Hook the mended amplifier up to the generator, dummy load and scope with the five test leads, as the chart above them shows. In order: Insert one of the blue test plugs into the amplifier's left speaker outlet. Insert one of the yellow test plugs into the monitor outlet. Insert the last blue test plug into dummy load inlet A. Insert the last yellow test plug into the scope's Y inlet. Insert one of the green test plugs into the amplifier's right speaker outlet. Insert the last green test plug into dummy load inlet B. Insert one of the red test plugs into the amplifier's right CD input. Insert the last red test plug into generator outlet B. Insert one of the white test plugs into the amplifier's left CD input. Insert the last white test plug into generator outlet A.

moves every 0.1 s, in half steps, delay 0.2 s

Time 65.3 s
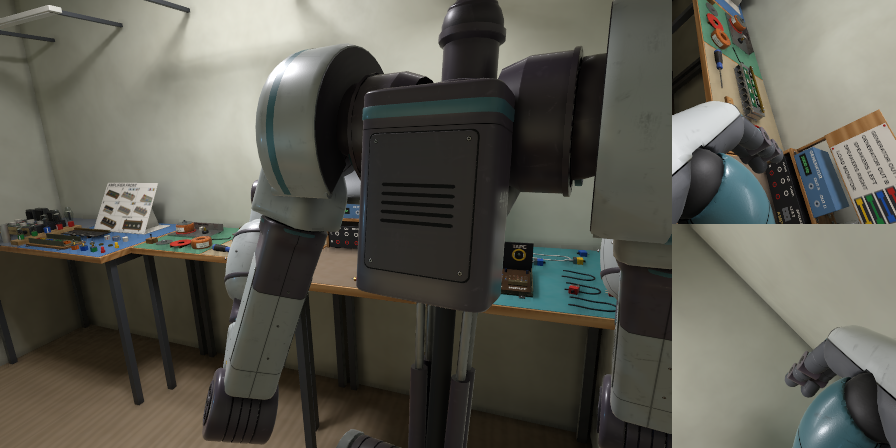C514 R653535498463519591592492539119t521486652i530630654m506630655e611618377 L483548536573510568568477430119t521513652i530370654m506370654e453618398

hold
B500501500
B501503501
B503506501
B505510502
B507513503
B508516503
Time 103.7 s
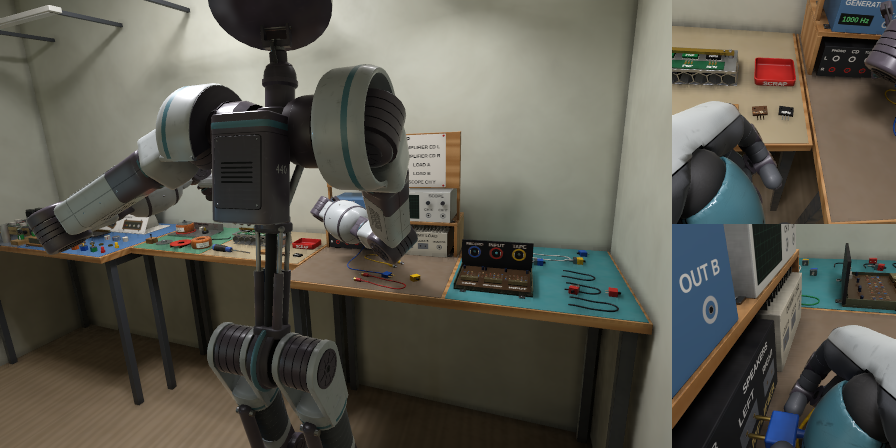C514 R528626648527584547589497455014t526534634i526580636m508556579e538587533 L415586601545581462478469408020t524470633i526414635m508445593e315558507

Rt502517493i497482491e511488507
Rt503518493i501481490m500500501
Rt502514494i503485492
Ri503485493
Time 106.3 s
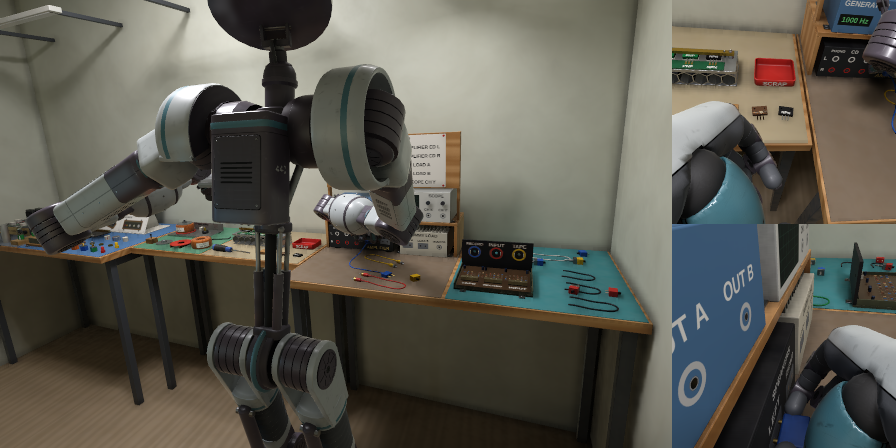C514 R530625653526584548589498455014t523534633i526581635m508556578e544576541 L415586600545581462478469407020t524470633i526414635m508445593e315558507

Rt500498500
Ri500500499
R499500496t501496500i500503500e508496501
R495500489e512496499
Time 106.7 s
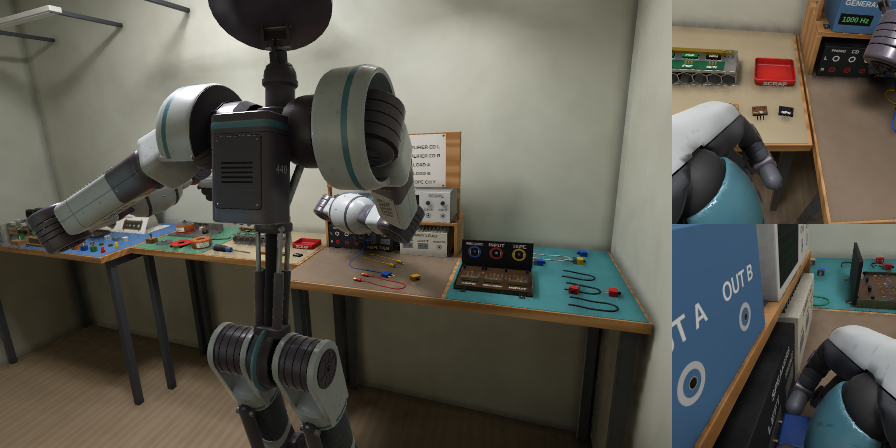C514 R530625653526584548589498455016t522533633i526583636m508556578e545575542 L415586601545581462478469408020t524470633i526414635m508445593e315558507

R492500481i500502500e509508491
R489500476t501501500i500501500m500499506e504518484
R489504474m500499507
R493504477m500498510
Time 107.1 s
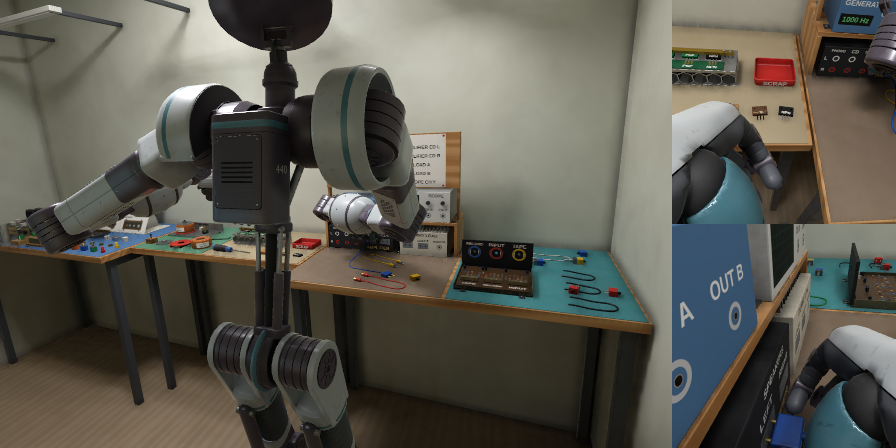C514 R529625651526584548589498455021t523529633i526585636m508556578e547575541 L415586601545581462478469408020t524470633i526414635m508445593e315558507

R498506486m500499509
R501510492
Rm500500504
hold
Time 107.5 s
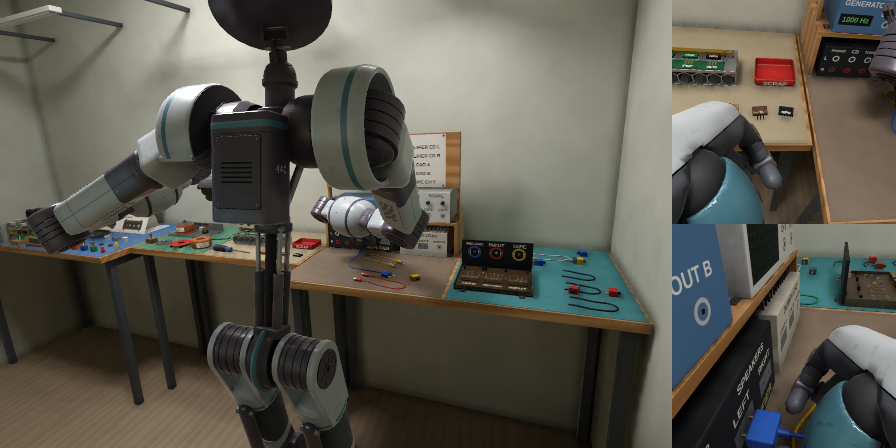C514 R528626646526584548589498455019t524531633i526586636m508554588e548579538 L415586601545581462478469408020t524470633i526414635m508445593e315558507

hold
Rm500500501
Rt501502500i500498500
R502500502t500505500i500495500
Ri500495500
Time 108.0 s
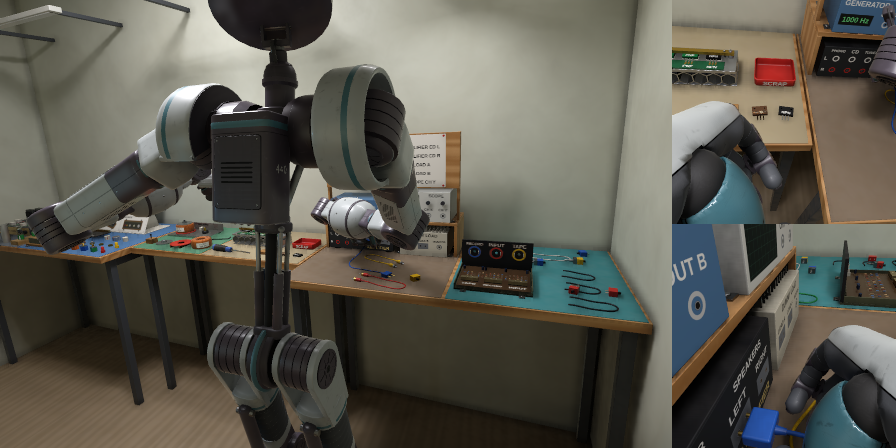C514 R528627646526584547589498455019t524531633i526586636m508554593e548579538 L415586601545581462478469408020t524470633i526414635m508445593e315558507

Ri500495500
Ri501495500
Rt501501500i501495500
Rt501502500i501494500
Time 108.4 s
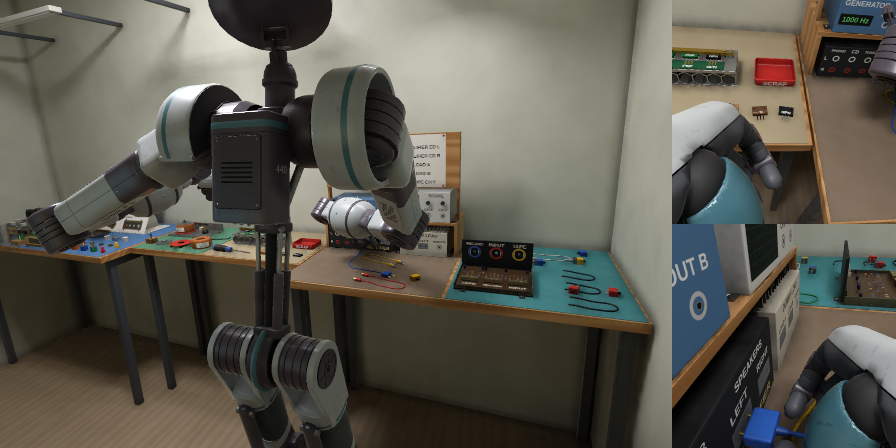C514 R528627646526584547589498455011t524536633i526580636m508554593e548579538 L415586601545581462478469408020t524470633i526414635m508445593e315558507

R501500504t500503500i500495500
R503500508t501503500i500499500
R505500511t501504500i500500499
R504500513t502504500
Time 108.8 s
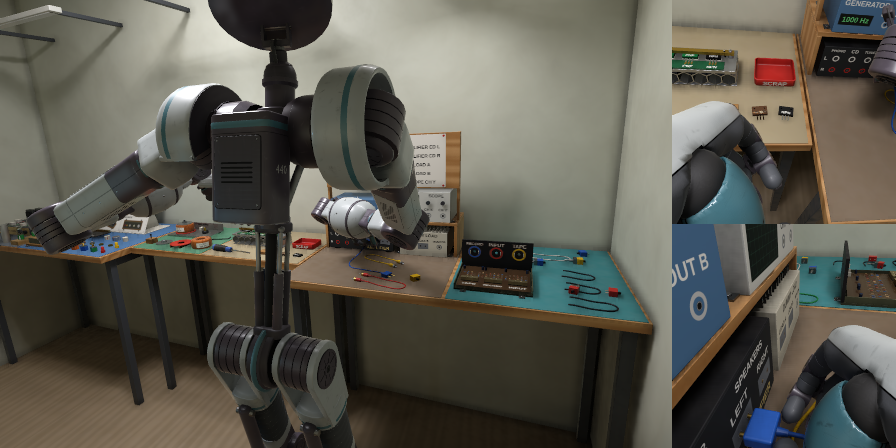C514 R528627646526584547589498455006t523538633i526575636m508554593e548579538 L415586601545581462478469408020t524470633i526414635m508445593e315558507

R506500513
R508500515t503503501
R510502517t504503501
R512502518i500499499
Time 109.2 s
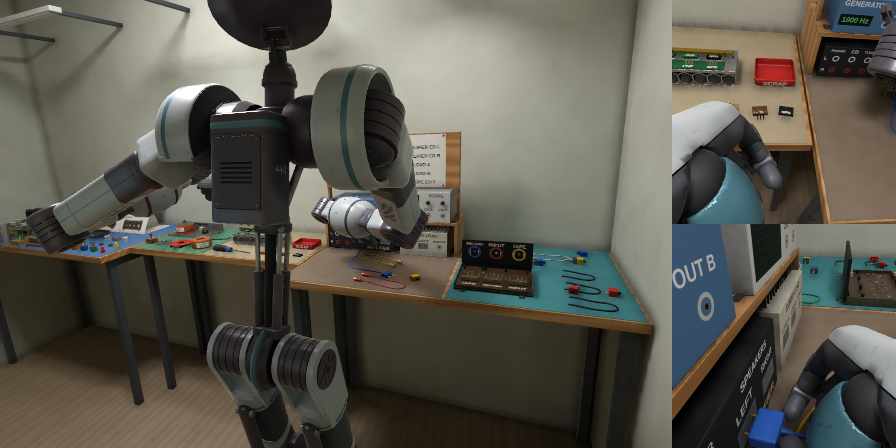C514 R528627647526584548589498455004t520541632i526577636m508554593e547579538 L415586600545581462478469407020t524470633i526414635m508445593e315558507

R512502518
Rt506503501
Ri500498499
hold
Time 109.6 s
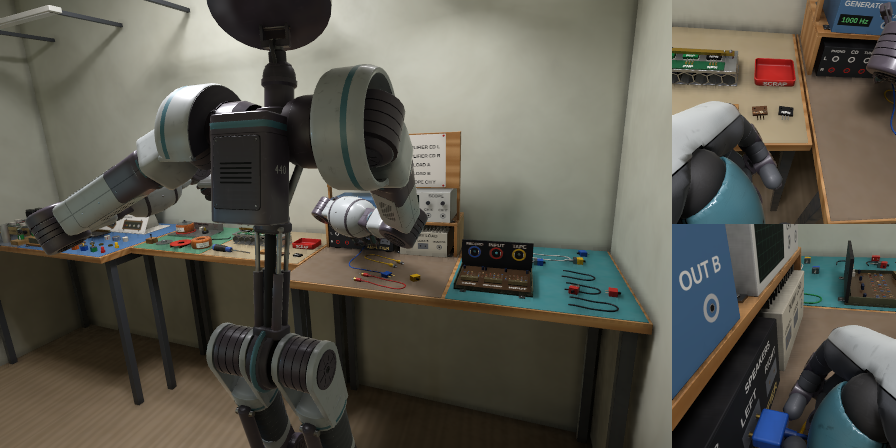C514 R528627648526584548590498456004t517542632i526579636m508554593e547578539 L415586600545581462478469407020t524470633i526414635m508445593e315558507

hold
R512504516i500498499
R514504520
Rt509500501i501496498
Rt510506498i502489495m500500497
Rt511512496i503484492m500499496
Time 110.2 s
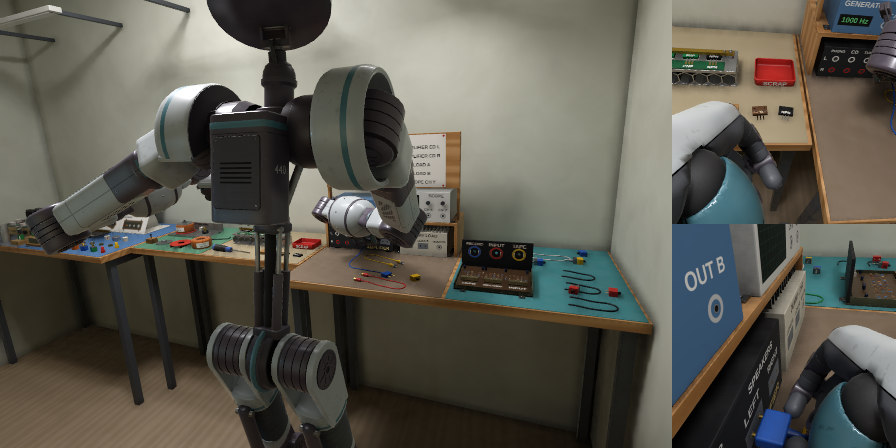C514 R528627649526584548590498456004t515543631i526580636m508554593e547578539 L415586600545581462478469407020t524470633i526414635m508445593e315558507

Rt511515495i503483492
Rt511514496m500500496
R508502515t510513496m500500496
R508502517m500500496
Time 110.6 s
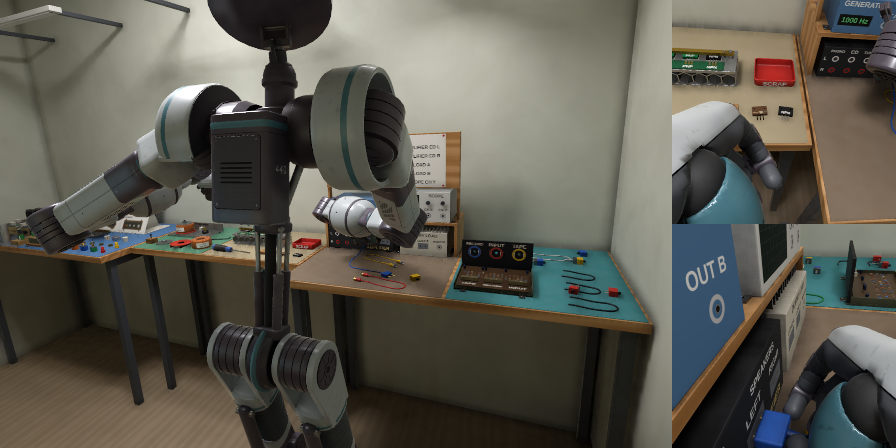C514 R529627649526584548590498455001t516544630i526577635m509553589e547578539 L415586600545581462478469407020t524470633i526414635m508445593e315558507

R510502519i503484492m500500496
hold
Rm500500496
hold
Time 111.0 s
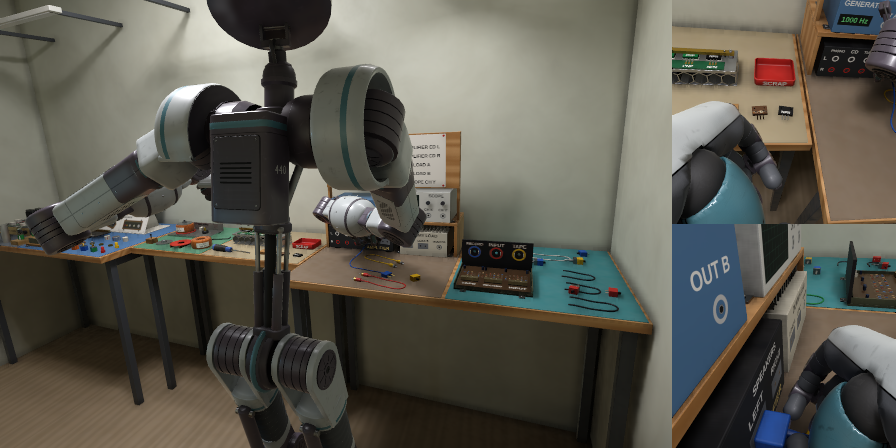C514 R529627649526584548589498455001t516544630i526577635m509554584e546577540 L415586600545581462478469407020t524470633i526414635m508445593e315558507

Rm500501497
R506502515t510512497i503485493 Lt500498501i500503500
R503502506t509506499i502490495m500500503 Lt500495500i500505500
R502502502t507497502i500498499m500500507 Li500505500
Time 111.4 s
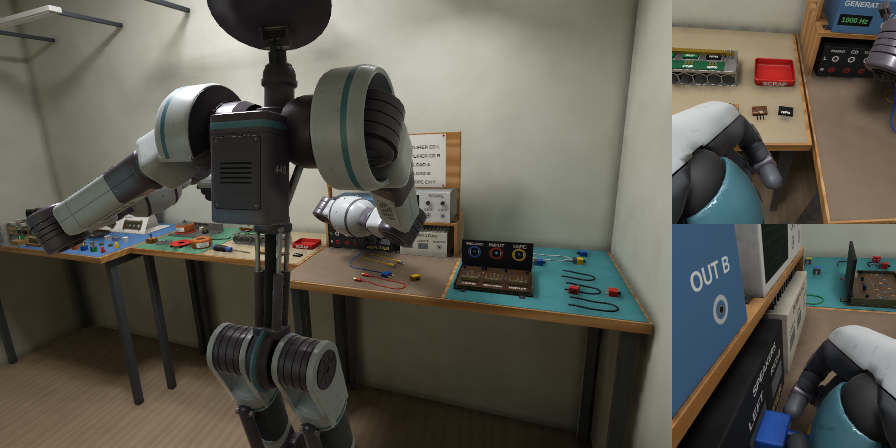C514 R529627649526584548589498455001t516545630i526578635m509554580e546578540 L415586600545581462478469407020t524470633i526414635m508445593e315558507

R502502502t506493503i499502500m500501510 Li500504500
Rt507493503m500500508 Lt500498500i500502500
Rt508493504m500500506
R501500504t510493504 Lt500501500i500501499
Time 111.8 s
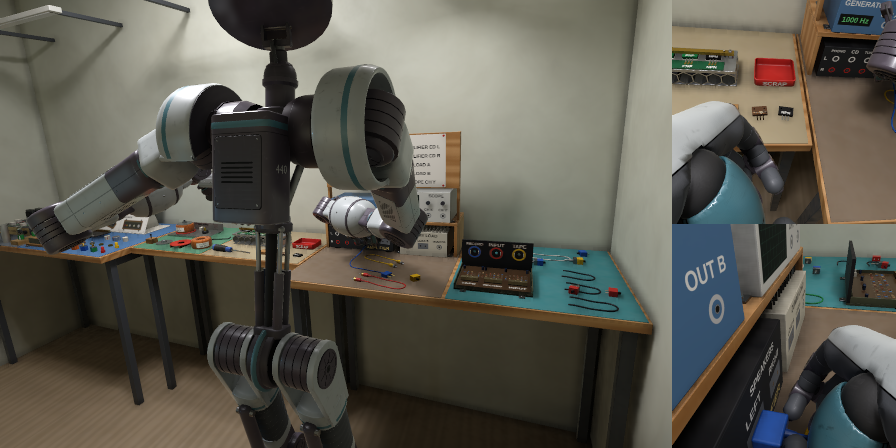C514 R529627649526584548589498455004t518542630i526578635m509555588e547578539 L415586601545581462478469408012t524465633i526419635m508445593e315558507

R500494502500496502500t510493504 Lt501495498i502508497m500500497
R497486496498492504500t510493504e525496495 L506502503500502500500t500499500i500501500m500500499
R492470481497486506500t509494504e542498487 L518504504500504500500t500496499i500503499m500500499
R489456460497482506500t507496503e558504473 L537508507502506500500t500501501i499496501m500500501
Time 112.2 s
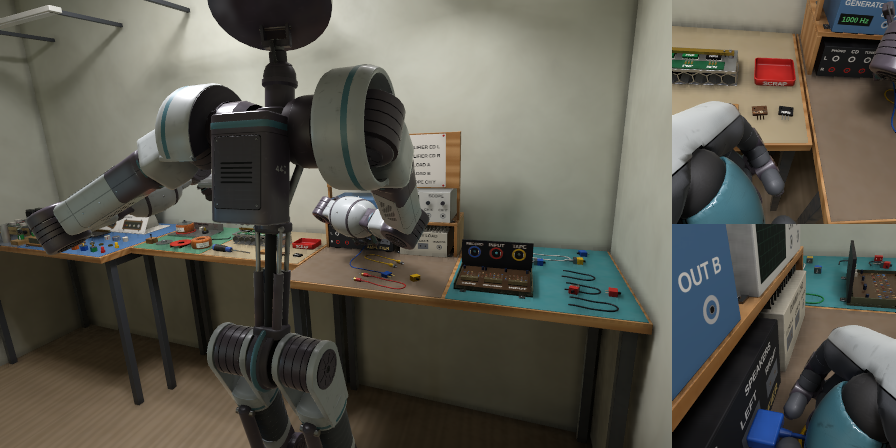C514 R528626648524584548590498457009t522537632i526579635m509554592e548579538 L415586600545581462478469408008t524463632i527424634m508445592e315558507

R488446436497476508500t500501500e574508459 L563514510504510500500m500500501
R491442424499474508500t495503498e582508452 L581518510504512500500
R503448426501474506500t494504498e581506449 L585518510504512500500i500499501
R513460429499476506500e577504449 L583518510506512501500
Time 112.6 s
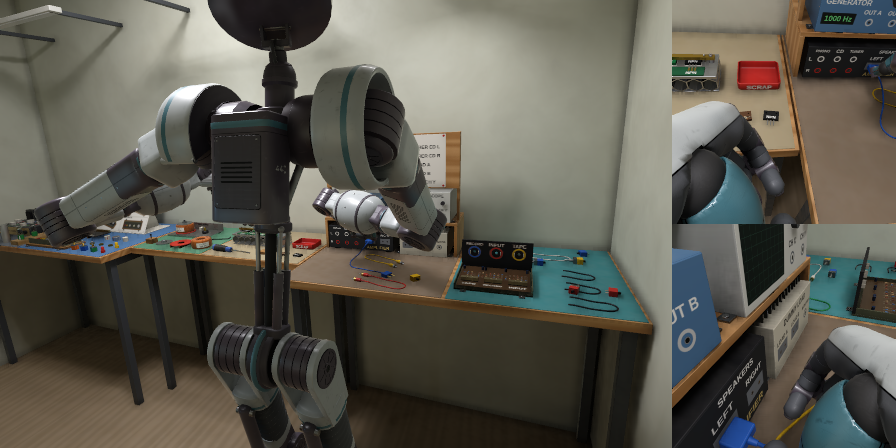C514 R525616638513586550596502471013t529534635i526579635m509554592e560579533 L425589602542582461472471409009t524463633i526421635m508446593e315556514

R518466436499480506500e571500450 L577516511506512501500e512448586
R523474444500484504500e562496451 L565514510504510500500e515464572
R528484451498484504500e558496453 L553512509504508500500e529518546
R530488453498486504500e556496452 L551512508504506499500e543576525
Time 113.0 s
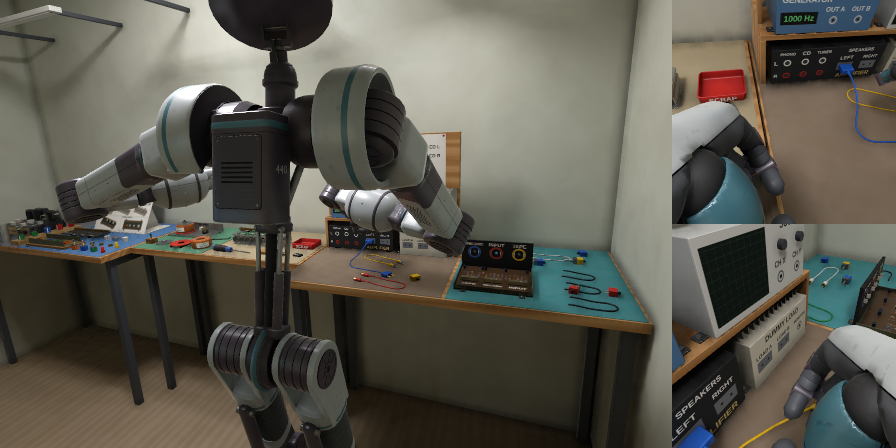C514 R527608623501585552599506487010t524537634i526579635m509554592e576580522 L442593604537583459464473411010t524463633i526420635m508446593e317546533

R530488453500486504500e556496450 L556512507504508499500e556602519
R539484444501482504500e568490436 L569512508504510500500e569598531
R552484434499478506500e581482417 L583516512506512503500e579584546
R564484423499478506500e589474398 L597518514506514503500
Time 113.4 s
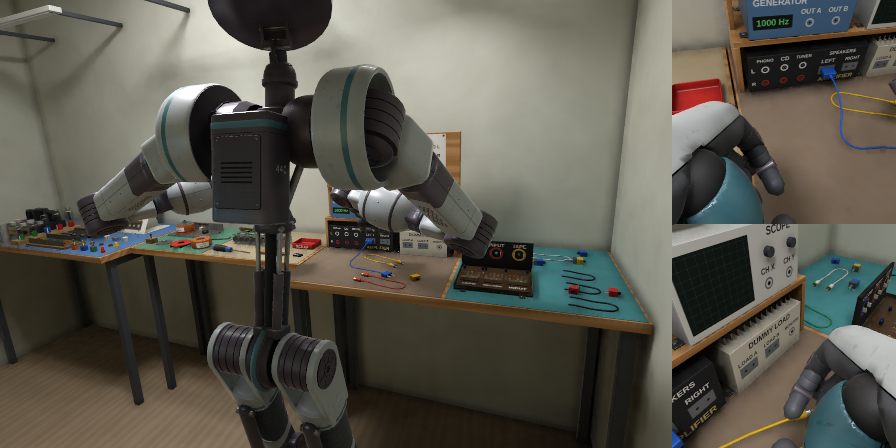C514 R533605613494586551600508498010t524537634i526579635m509554592e588579512 L453596606535584459459475412010t524463633i526420635m508446593e325557541

R571482412499474506500e597462379 L609520515506516501500
R574482404499472508500e602450361 L615520516508518501500
R574482404499472508500e595438352 L613520516508518501500
R572482408499472508500e585426351 L611516518508518501500
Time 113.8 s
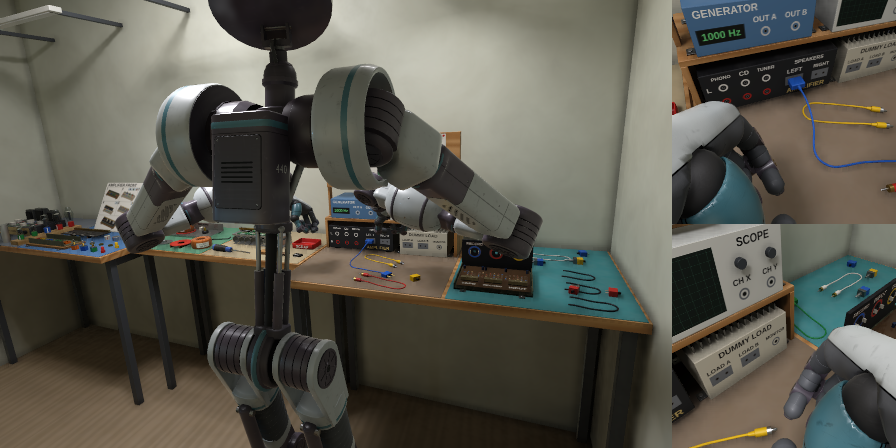C514 R546602596482585549598512516010t524537634i526579635m509554592e607574491 L474600609529586459449477417010t524463633i526420635m508446593e344574552

R569480412499472508500e573416352 L606516519508516499500
R569484414497472508500e557416348 L604516519508514499500
R569482416497474508500e545404350 L603512519508514499500
R569482416497474508500e536386355 L602510521508514499500
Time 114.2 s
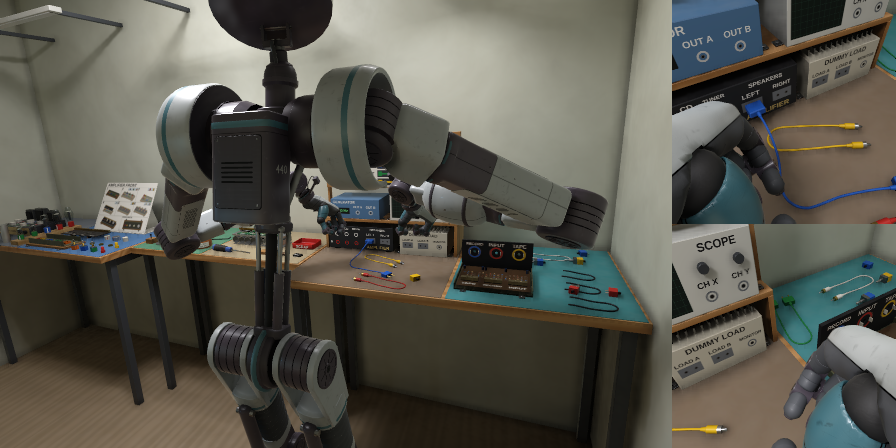C514 R560598576468584543592517535010t524537634i526579635m509554592e625559460 L498604613523588460439481423010t524463633i526420635m508446593e367585563

R569482414497474506500e527370360 L604514519506516499500
R571482414497474506500 L604518519506516501500
R573480412497472508500 L601520518508514499500
R576480409497470508500 L595528514508512499500
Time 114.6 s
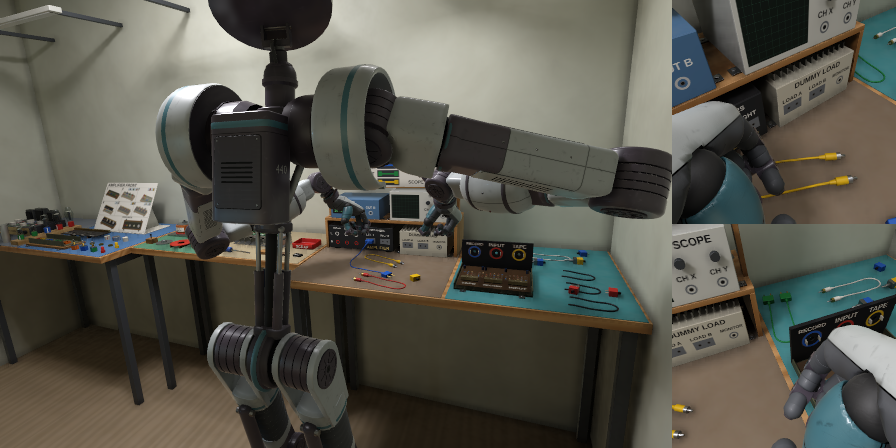C514 R574594557458584534583521552010t524537634i526579635m509554592e633537429 L520607617519590461430484430010t524463633i526420635m508446593e389588572

R576480405497470508500 L584540506506510499500
R576480407497472508500 L566548500504506499500
R575482412497474506500 L551552498502502498500
R568484420497476506500 L537552496
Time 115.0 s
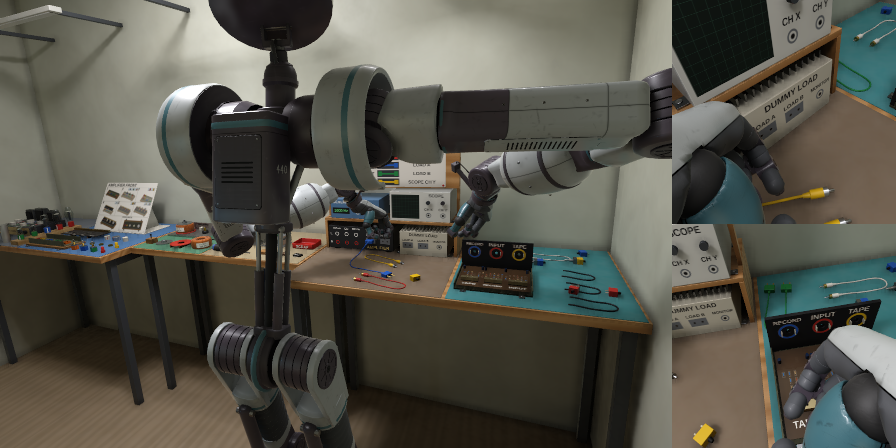C514 R589590537448583521569526568010t524537634i526579635m509554592e630506404 L539614620515592463424487437010t524463633i526420635m508446593e409589576

R559484431497478506500 L531546496502500498500
R544488451498484504500 L521536496
R530492469498490502500 L512522497
R516498484 L504510499
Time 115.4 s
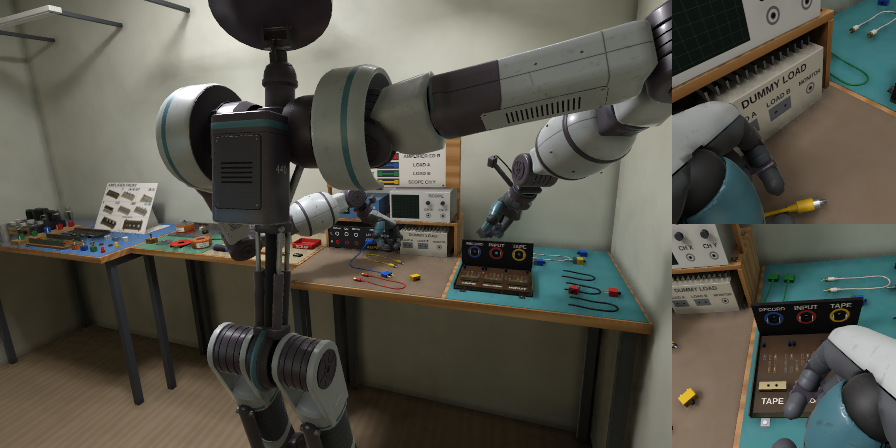C514 R601587520442581510555530578010t524537634i526579635m509554592e623485393 L547624619515592463423487437010t524463633i526420635m508446593e417592574

R505500495 L502504500500500500500
hold
hold
L504496500504502497500t500501500i500498500
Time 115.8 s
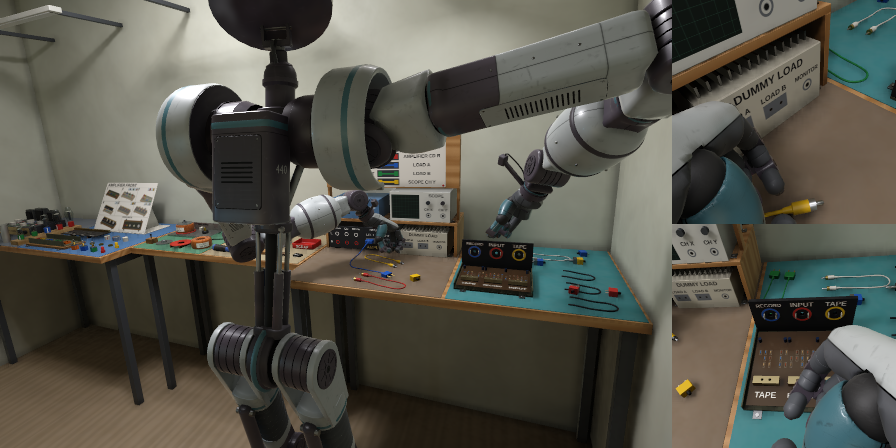C514 R604586517441581508553531579010t524537634i526579635m509554592e621482391 L549627619515592464423488437010t524463633i526421635m508446593e418593573

L510492499509504491500t500505500i499495500
L520484498516506486500t500509502i499492500
L527480497521510480500t500511502i499490500
L532478498525512477500t499511504i498489504
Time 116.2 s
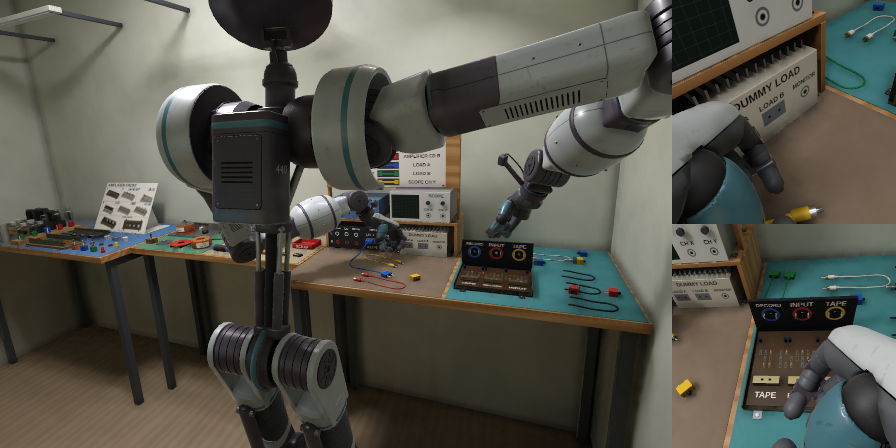C514 R604586517441581508553531579010t524537634i526579635m509554592e621482391 L550625619518593468421494438014t524466633i526417635m508446593e418593573

L531482498523510479500t498511508i497489509
L524486499518506484500t496510513i497493512
L516490500512504487500t498509514i498492514
hold
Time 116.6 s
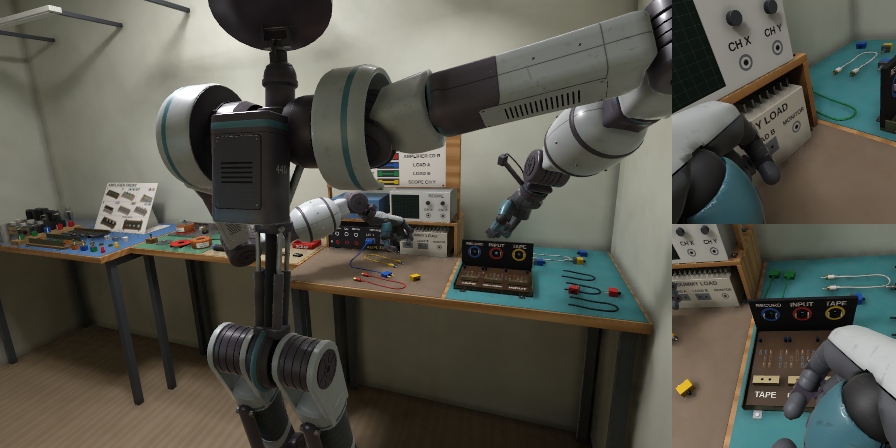C514 R604586517441581508553531579010t524537634i526579635m509554592e621482391 L557621619530594481417515446035t523480640i523403642m508446593e417596570

Lt501502505i500496505
L500500500500500500500
hold
Lt500501500
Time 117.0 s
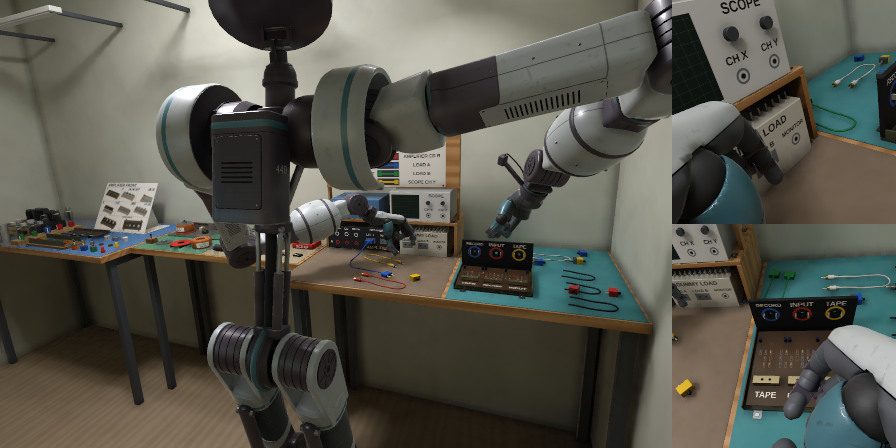C514 R604586517441581508553531579010t524537634i526579635m509554592e621482391 L559620619533593484418521447046t522487652i522396654m508446593e416597569

hold
hold
hold
L500508500
L500520500
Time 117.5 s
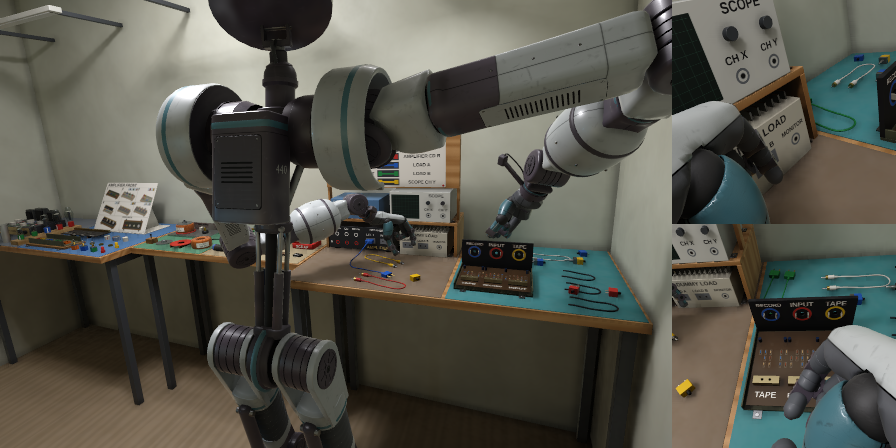C514 R604586517441581508553531579010t524537634i526579635m509554592e621482391 L559620619533593484417521447046t522488653i522396654m508446593e416597569

L500532500
L500536500
L504534500
L508528503
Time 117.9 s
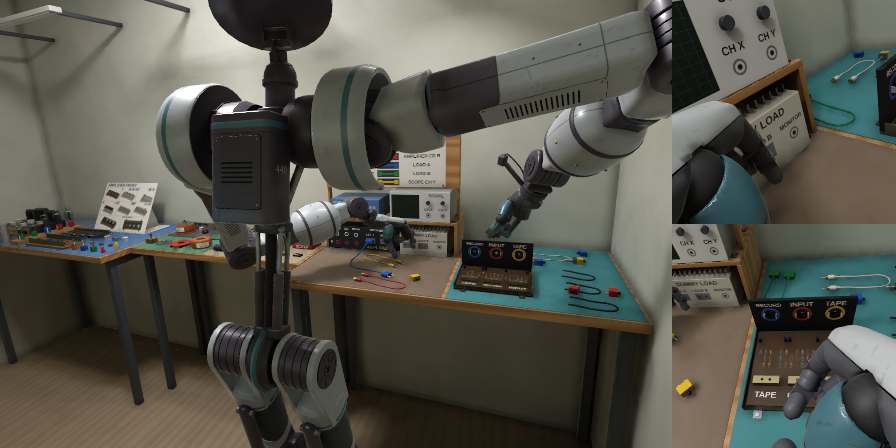C514 R604586517441581508553531579010t524537634i526579635m509554592e621482391 L559624619533593484417520447046t522488653i522396654m508446593e416598568

L517514510
L522506515
L522494515
L519482512
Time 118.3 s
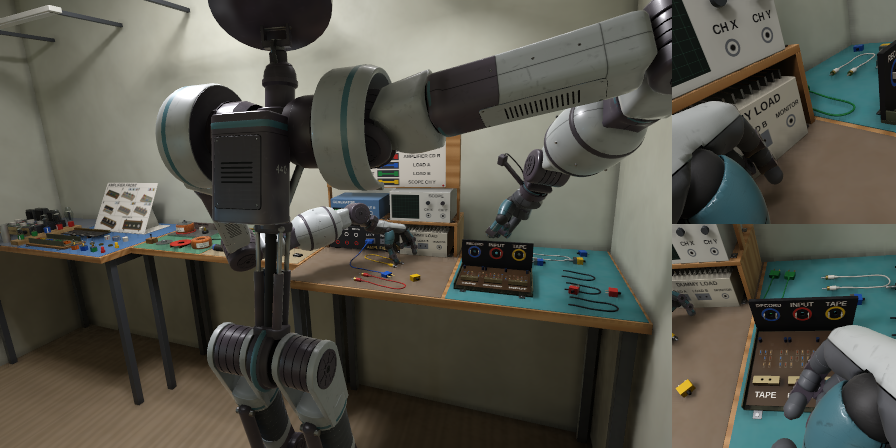C514 R604586517441581508553531579010t524537634i526579635m509554592e621482391 L561629620533593484417520447047t522488653i522396654m508446593e419598567

L511462507
L502452500
L496458498
L496472498
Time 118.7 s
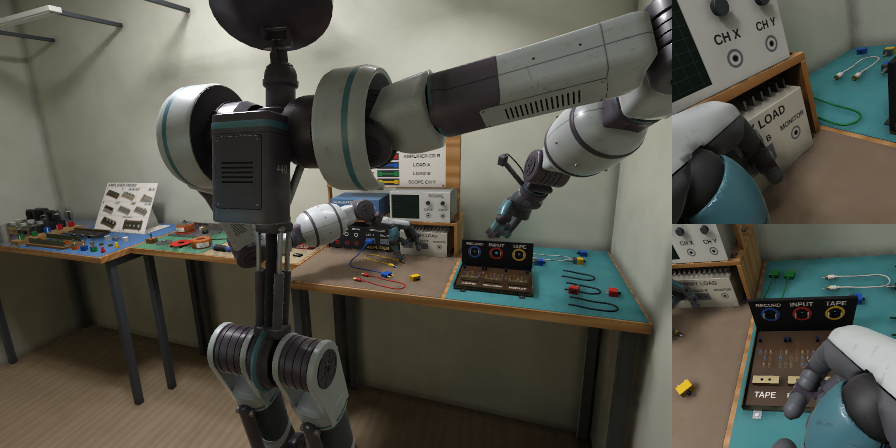C514 R604586518441581508553531579010t524537634i526579635m509554592e621482391 L565625623533593484417520447047t522488653i522396654m508446593e423597569

L500486500
hold
hold
hold
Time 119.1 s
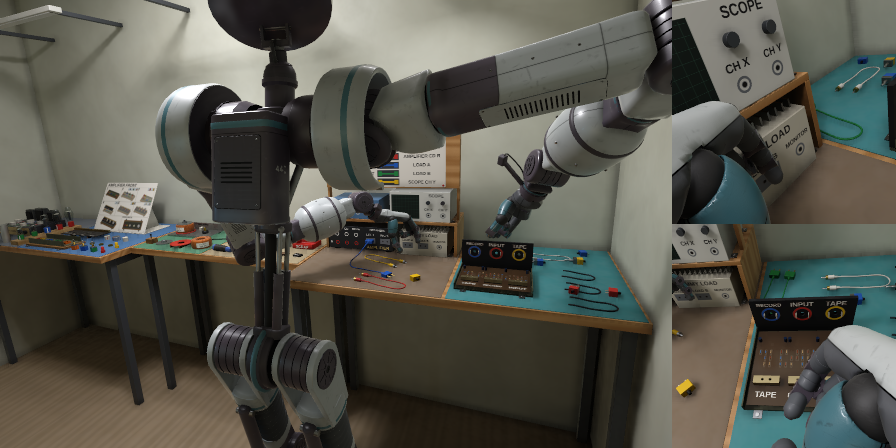C514 R604586517441581508553531579010t524537634i526579635m509554592e621482391 L564619622533593484418521447047t522488653i522396654m508446593e422595571

L496502501t500499499i500502497
L492506503496500503500t500496493i501505491
L483514506491502507500t502492486i502508486
L479516507489502509500t502490482i502509484
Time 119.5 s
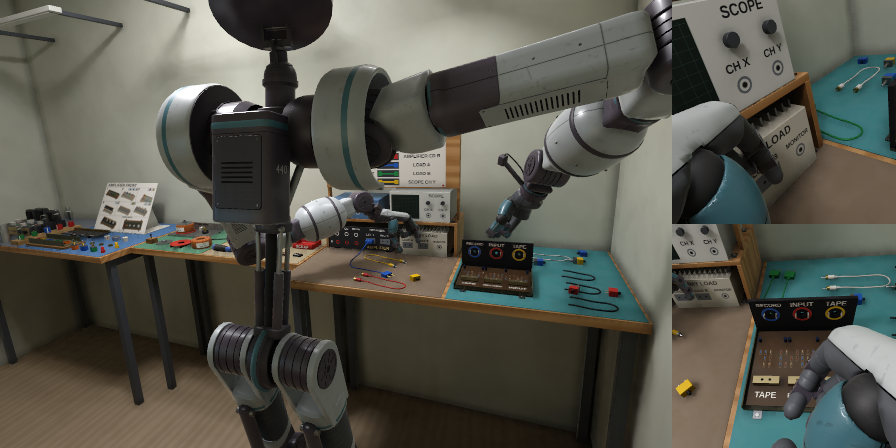C514 R604586517441581508553531579010t524537634i526579635m509554592e621482391 L564619622533593484417521447046t522488653i522397654m508446593e422595571

L475522507489500511500t501491487i502509490
L475522509489500511500t501491493i502509495
L475520509487500510500t500491498i501510499
L477518507487500508500t500492500i501505500
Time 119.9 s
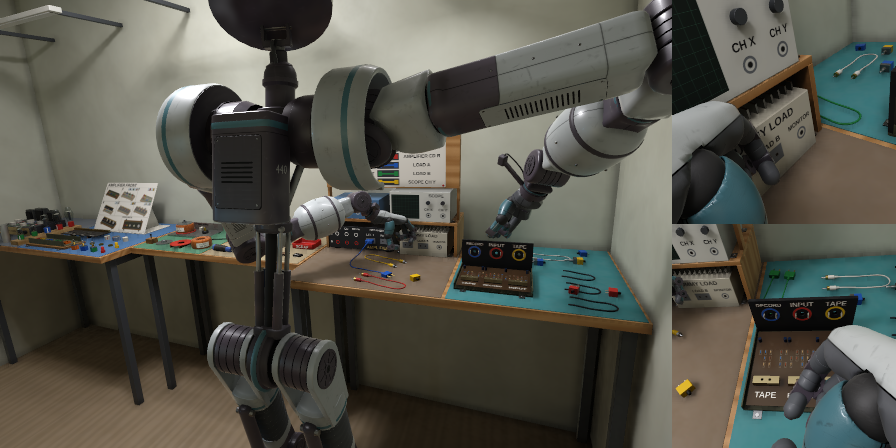C514 R604586518441581508553531579010t524537634i526579635m509554592e621482391 L560623623527593477416512447029t524476635i524408636m508446593e421594573

L483516506491502507500t500495500i501505500
L489510505495502505500t500499500i500504500
hold
Lt500499500
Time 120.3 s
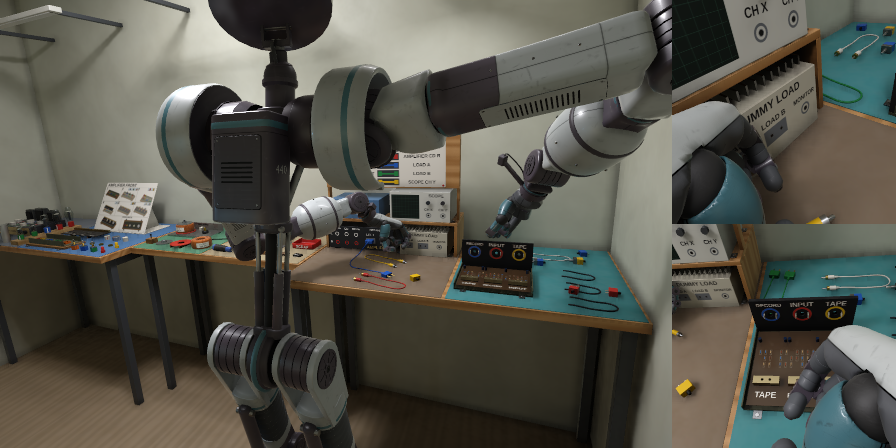C514 R604586517441581508553531579010t524537634i526579635m509554592e621482391 L554627625521593469416502446015t524467634i526417635m508446593e421592574

L500500498t500497500
Lt500498499i500503499
Lt501492496i502509496m500500497
Lt500498500i500499500m500500501
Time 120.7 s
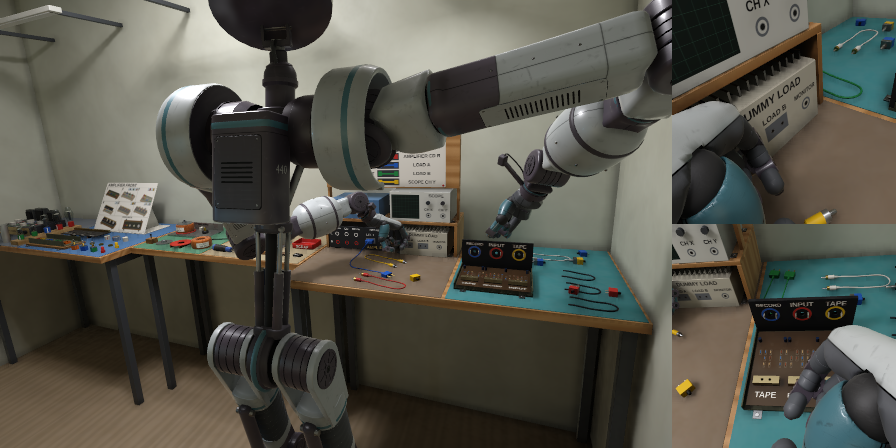C514 R604586517441581508553531579010t524537634i526579635m509554592e621482391 L554627625520593468415500447012t524466634i526420635m508446593e421592575

L500502500500498500500t500500501m500500501
L503506494498494504500
L506512487493488507500
L511524477491480511500
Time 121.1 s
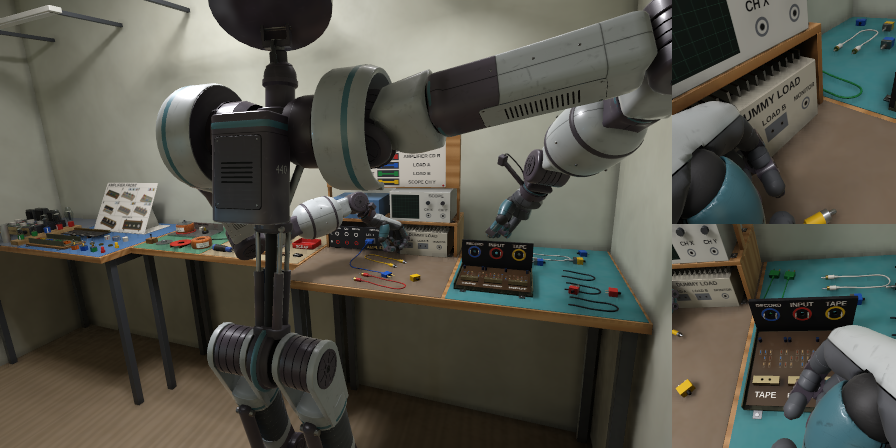C514 R604586517441581508553531579010t524537634i526579635m509554592e621482391 L554627625520593469416500446007t524462633i526422634m508446593e421592574

L511534473490478513500
L511536479495484511500
L507530489497492506500
L502524496
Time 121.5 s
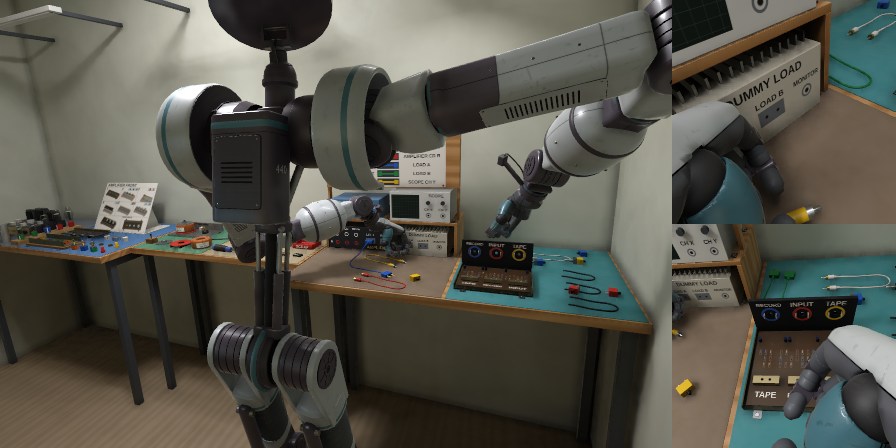C514 R604586517441581508553531579010t524537634i526579635m509554592e621482391 L555632621518592465423491436010t524463633i526420635m508446593e424594572

L498514500
L498506500
L498506500500500502500
hold
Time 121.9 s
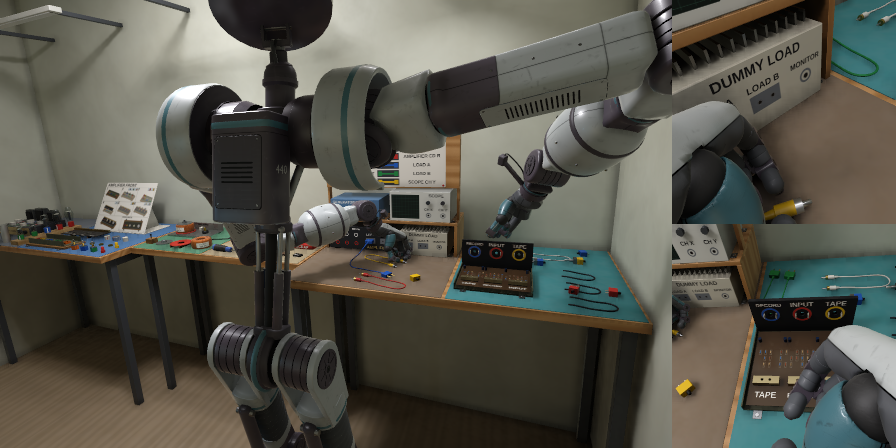C514 R604586517441581508553531579010t524537634i526579635m509554592e621482391 L557636619517592465426488434010t524463633i526421635m508446593e425595570

Li499500501
Lt500498500
Lt500494500i500504501
L498504500t500495500
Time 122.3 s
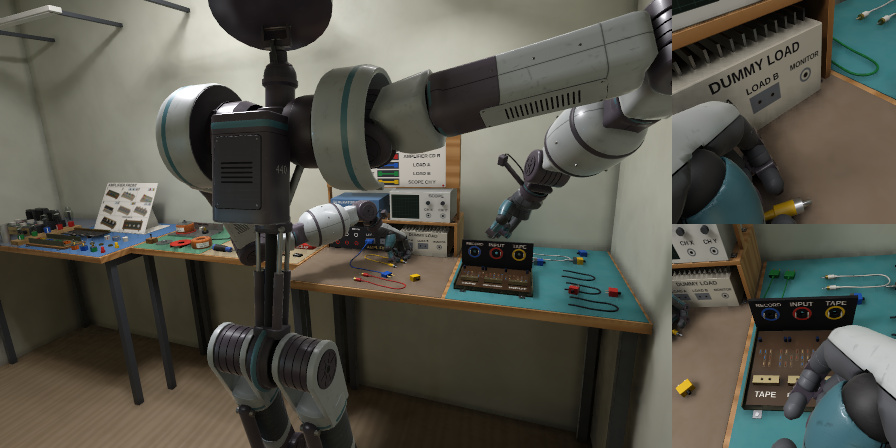C514 R604586517441581508553531579010t524537634i526579635m509554592e621482391 L557636619517592465426488434010t524463633i526421634m508446593e425595570

Li500504501
L498502500t500498500i500504501
Lt500498500i501504501
Lt500497500i501504501
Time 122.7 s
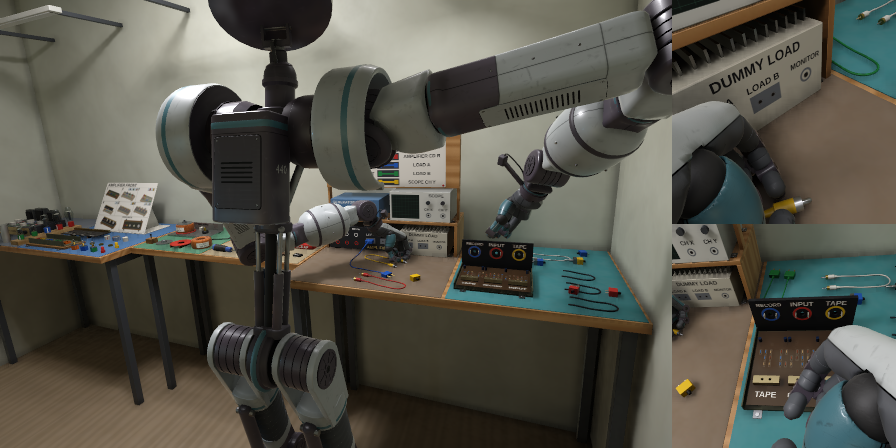C514 R604586517441581508553531579010t524537634i526579635m509554592e621482391 L557636619517592465426488434003t524459633i527425635m508446593e425595571

Lt500496500i501505500
Lt500501500i499500500
Lt501495497i501506497m500500498
Lt501488493i502512493m500501496
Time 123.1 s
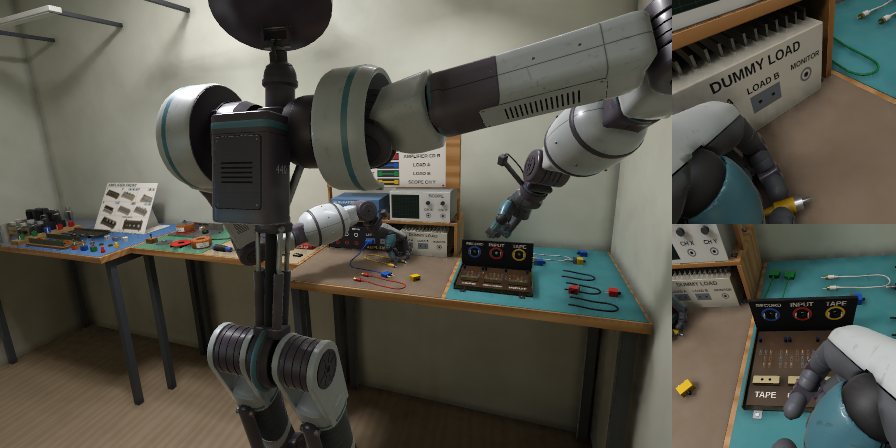C514 R604586517441581508553531579010t524537634i526579635m509554592e621482391 L556636619517592465426488434000t524456634i528429636m508446593e425595571

Lt502482490i503516490
L500502500t502483491m500500496
Lt502486493i502514493m500500496
L500504498t501489495i498510495m500500496
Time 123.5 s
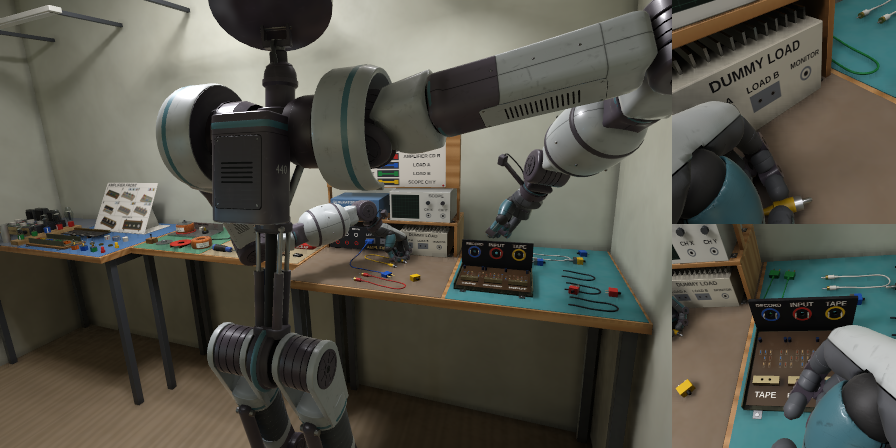C514 R604586517441581508553531579010t524537634i526579635m509554592e621482391 L556637619516592465426488434000t525456633i530430635m508446589e425595571

Lt501491496i497508496m500500496
Lt502489495i499510495m500500496
Lt502487494i501512494m500500496
Lt503485493i502513493m500500496
